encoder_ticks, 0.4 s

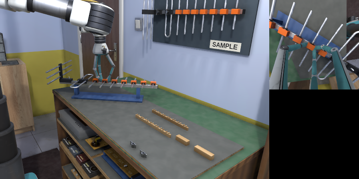R joints 74 33 -91 109 73 -86 -59, 529 -75 114, 2 -2 -100, -72 70 -3, 17, tips 0 -34 201, 5 3 199, -4 3 198. Torso joints 486. Base. Camera -57 -1120 453, 58 75 -32, 79 -61 2
2888,2426,1012,3286,2874,1068,1373,17,0,-34,201,5,3,199,-4,3,198,486,0,0,2048

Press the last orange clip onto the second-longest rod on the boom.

2891,2427,1017,3284,2883,1065,1368,4,0,-8,194,2,1,197,-3,0,197,485,0,0,2048
